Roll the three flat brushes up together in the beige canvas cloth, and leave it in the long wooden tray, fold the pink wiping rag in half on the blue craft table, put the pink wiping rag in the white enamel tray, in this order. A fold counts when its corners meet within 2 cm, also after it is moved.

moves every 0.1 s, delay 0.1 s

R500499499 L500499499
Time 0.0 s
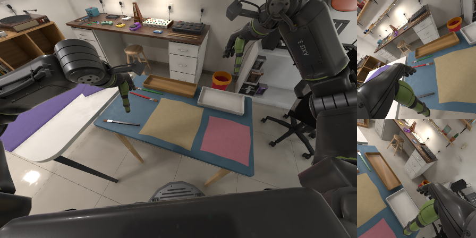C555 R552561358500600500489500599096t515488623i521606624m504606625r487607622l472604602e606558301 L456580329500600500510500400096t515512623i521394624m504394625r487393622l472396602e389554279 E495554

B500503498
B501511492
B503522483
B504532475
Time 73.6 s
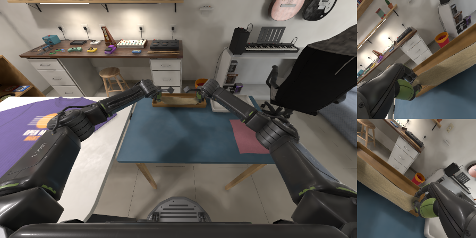C549 R532622393500599514499486599000t517554618i522567625m505538621r487551622l472553609e583584301 L472622393500599516501516401000t518455622i520437625m504444625r488446622l473444609e421574301 E500549

R502510524504500500500e481494507 L501509522504500500500
R502512519504501500500e483495506 L501511516504500500500
R503512516504501500500 L501512513504500500500
R502514513504500500500 L500513512504500500500
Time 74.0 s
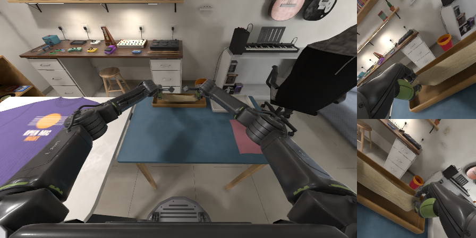C549 R532627403500598519499481598000t517554618i522567625m505538621r487551622l472553609e574581304 L472627403500598520501520402000t518454622i520437625m504444625r488446622l473444609e430576304 E500549

R502512512504500500500e484497504 L500511512504500500500
R502509508e487495503 L500507507
hold
L500499499
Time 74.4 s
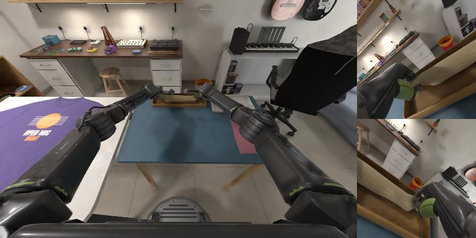C549 R532632409500597523499477597000t517554618i522567625m505538621r487551622l472553609e568580305 L472631407500597524501524403000t518454622i520437625m504444625r488446622l473444609e436578304 E500549

hold
hold
hold
Rt502513492i498483494m500501500r500501500 Lt501477488i500515495m501510496r500499500l500499500
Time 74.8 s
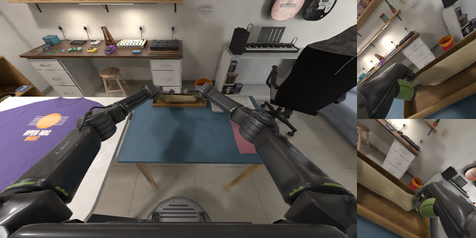C549 R532632409500597523499477597000t517554618i522567625m505538621r487551622l472553609e568580306 L472631408500597524501524403000t518454622i520437625m504444625r488446622l473444609e437578304 E500549

Rt500499500i498490497m499511503r500508501l499507501 Lt499492495i500508497m500501498r500493500l499493500
Rt498478505i499499499m498524505r500517501l500515501 Lt498512502i501497500m500490500r500489500l499487500
Rt498471506i500504500m498528504r500519500l501518500 Lt497523503i501492501m500488500r500485500l500485500
Rt498469505m499519503 Lt497524503i500491501m500485500r500488500l500489500
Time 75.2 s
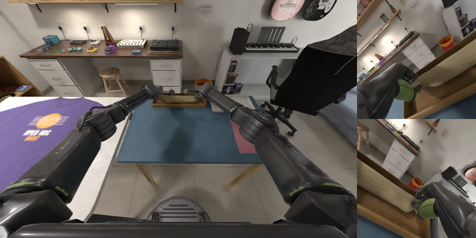C549 R533632409500597523499477597001t516543621i521566624m504554624r487562623l472564610e568580306 L472631408500597524501524403008t517460622i521436625m504439625r488438622l472435609e437578304 E500549

Rt499483502i500505501m501512501l501507499 Lt498515501m500492500l501494500
Rt500494500m501506500 Lt500505500i500498500
Ll500499500
Rt500501500 Lt500499500
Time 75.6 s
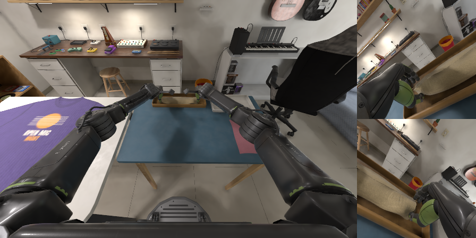C549 R533632409500597523499477597035t515522624i521572626m504571625r487572622l473574609e568580305 L472631408500597524501524403035t515478624i521428626m504428625r488428622l472426609e437578304 E500549

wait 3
R500498498501500500500 L500499497
R500498496 L501498496501500501500
R501495495e505495501 L500493495
R501484496499500500500e507488502 L501482496499500500500
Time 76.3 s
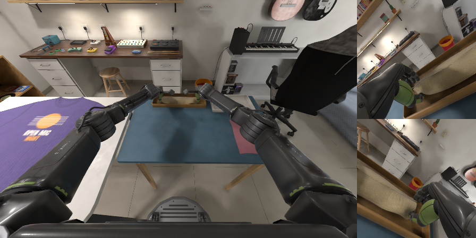C549 R533632408500597524499476597034t515522624i521572626m504571625r487572622l473574609e569581305 L472631407500597524501524403035t515478624i521428626m504428625r488428622l472426609e436578304 E500549

R500473495498500500500e509485502 L500472494498500500500
R500469488497499500500 L500469484496500500500
R500473478496500500500 L500474472495500500500
R500482464495500500500 L501484459495500500500e469493493
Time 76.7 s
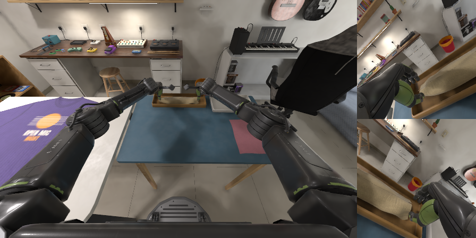C549 R533623405500598521499479598034t515522624i521572626m504571625r487572622l473574609e575575306 L472622403499598521501521402035t515478624i521428626m504428625r488428622l472426609e430574304 E500549

R500491453494500500500 L503492450494500499500
R502497448494500501500 L508498446494501499500
R503500448495499502500 L515501448495502498500
R505503449495498503500 L521504451495502497500
